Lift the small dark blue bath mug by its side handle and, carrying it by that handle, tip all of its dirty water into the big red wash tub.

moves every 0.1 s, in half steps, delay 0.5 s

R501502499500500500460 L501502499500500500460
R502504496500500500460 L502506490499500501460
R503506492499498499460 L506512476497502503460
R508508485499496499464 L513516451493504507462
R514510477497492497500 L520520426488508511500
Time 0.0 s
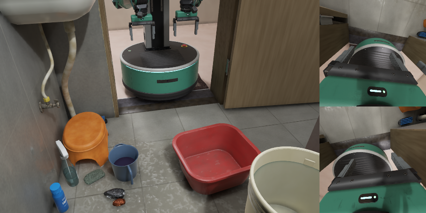C534 R468613588500600499402500481110e431576670 L529610594500600499402500482110e548578681

R520512466495490494500 L524518409485510513500
R525514456493488493500 L524510401484508512500
R530514452493484493500 L526500399484508512500
R531512451495484491500 L526490399482510513500
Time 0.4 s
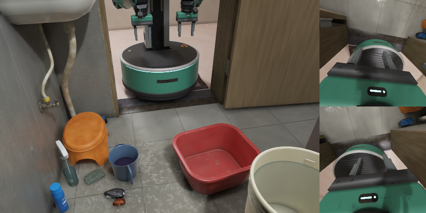C534 R469613586500600499402500480042e431576668 L530611589498600496401497483042e549578678

R531510448494484490500 L526480399482510513500
R531508448492484491500 L525470402484508512500
R531504448492484491500 L524464406487508512500
R531502448492484491500 L524458409487508512500
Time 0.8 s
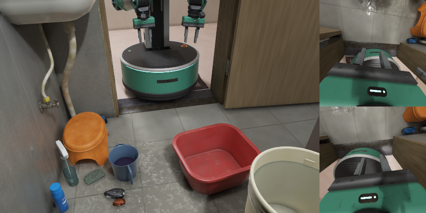C534 R474615578506600495405504470042e432578661 L535613568488598486401486491042e554579664

R531502448493486493500 L522452411485506510500
R533500449493486493500 L522448413485506510500
R533496449492484491500 L522444416488508511500
R531494448494484490500 L520440420488508511500
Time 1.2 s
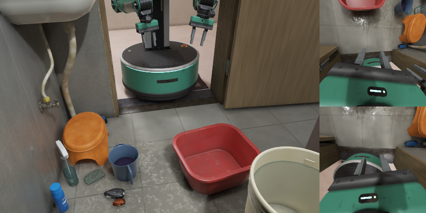C534 R480616568512599491409508460042e432579654 L540607549478595477403477499042e558578652

R530494449495486491500 L520436423488506508500
R530492452493486493500 L520434423488506508500
R526492458493488493500 L520434426488504508500
R522494464495490494500 L518436433491504508500
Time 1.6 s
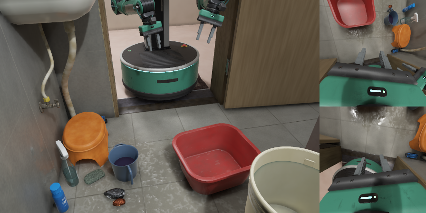C534 R488616555520597487415511448042e434579641 L545594528468589469405469508042e563573632

R514496474496492496500 L513446445493504507500
R509498484 L509462462494504505500
R506500492499498499500 L505482479
hold
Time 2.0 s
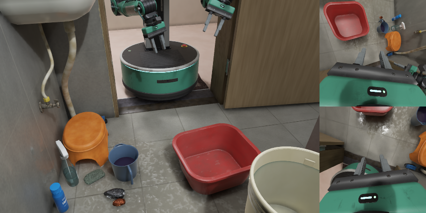C534 R494613545527595485422513439042e436578632 L549579512460584463408463515042e566566618

hold
hold
hold
R499504499
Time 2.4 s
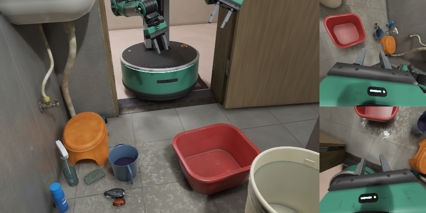C534 R497612541530594485425513435042e436578628 L551570503456581461410461519042e568560609

R500506497 L500508497
R500506497
hold
L500504497
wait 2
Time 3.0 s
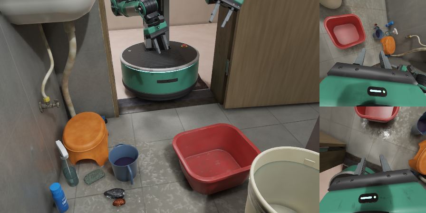C534 R496612541530594484425513435042e436578628 L551570503456581461410461519042e568560609

R500508497 L500506497e493510507
R500516497e501514510 L500514497e493518507
R499526499e501524510 L500526497e497528508
R500534500e498532510 L500534497e498536507
R501542499e497540508 L500542497e500544508
R501548499e497544508 L500550497e500548508
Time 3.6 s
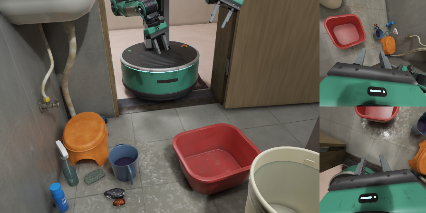C534 R497613541530594484425513435042e436578628 L551571503456581461410461519042e568560609

R500554500e495544510 L500556497e499550511
R500554500e495542510 L500552497e498548510
R499548499e497542508 L501546499e498546510
R500542497e498542507 L500544500e500546508
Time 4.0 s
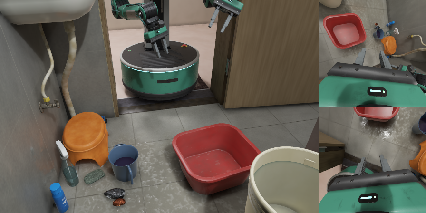C534 R496618541530594484425513435042e437582628 L551576503456581460410461519042e567565609

R501542499e498542507 L499544499e500546508
R500542500e498542507 L500542497e500546506
R500544500e497542508 L500544497e500546506
R500546497e497542505 L500546497e498546507
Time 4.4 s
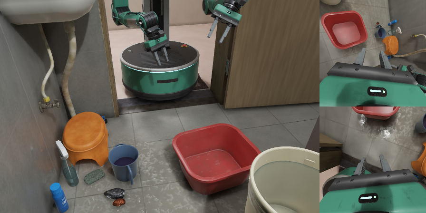C534 R496630541530594484425513435042e437594629 L551588503456581460410461519042e567576610

R500544497e497542505 L500544497e498546507
R500544500e498542507 L500544497e500546506
R500542500e498542507 L501542499e501546507
R500544500e497542505 L501544499e501546507
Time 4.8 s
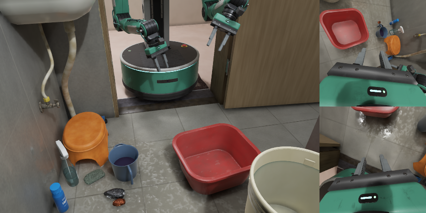C534 R496639541530594484425513435042e437603629 L551597503456581460410461519042e567585610

R501546499e497542505 L499546499e498546507
R500546500e498542507 L499548499e498546507
R499544499e498542507 L500546497e500546506
R499544499e497542505 L501544499e500546506
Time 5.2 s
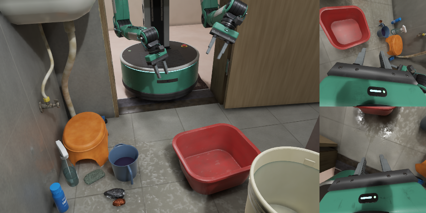C534 R496648541530594484425513435042e437612629 L551606503456581460410461519042e567595610

R501542499e498542504 L500542497e500544506
R501542499e498542504 L499542499e500544506
R500546500e497542505 L500544497e500546506
R500546500e497542505 L501546499e500546506
